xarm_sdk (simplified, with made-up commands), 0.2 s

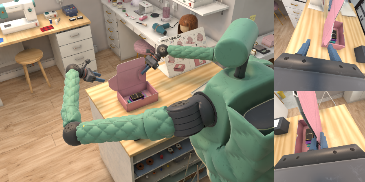R 844 26 170, -1 82 -57, 100 2 2, 8. L 891 311 203, 0 -82 -58, -100 1 -2, 59. Base. Camera -520 751 1251, 70 -35 -63, -48 -88 -4
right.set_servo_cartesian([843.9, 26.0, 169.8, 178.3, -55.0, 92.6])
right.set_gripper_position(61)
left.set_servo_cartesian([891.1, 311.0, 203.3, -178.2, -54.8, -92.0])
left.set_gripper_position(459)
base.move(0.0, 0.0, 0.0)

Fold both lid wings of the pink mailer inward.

right.set_servo_cartesian([843.9, 26.1, 170.3, 178.3, -55.1, 92.6])
right.set_gripper_position(0)
left.set_servo_cartesian([890.2, 291.6, 189.5, -178.3, -54.8, -92.0])
